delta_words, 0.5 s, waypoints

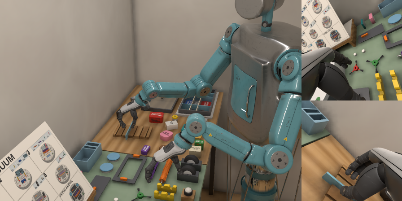R -136 826 1470, -6 100 1, -98 -6 20, 26, tips 15 26 124, 24 67 126, 6 67 125. L 26 762 992, 0 100 0, 98 0 21, 96, tips 15 12 123, 21 -106 124, 4 -106 125. Base. Camera 1668, -1 43 90, 100 3 0

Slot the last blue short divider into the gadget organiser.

R right 1 down 30 ccw 1 close 18t500509500i500488500m500492500 B500500500
